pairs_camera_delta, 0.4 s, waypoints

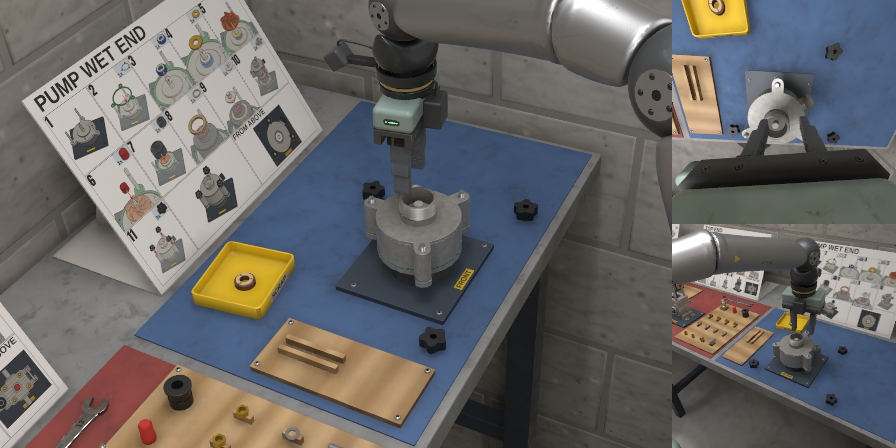R 90 -65 1198, 7 78 63, 36 -61 71, 44. Camera 1714, -8 -78 -62

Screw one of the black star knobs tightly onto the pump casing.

position x=-30 y=-38 z=+75 rotation rx=-2.5 ry=-23.7 rz=-19.1
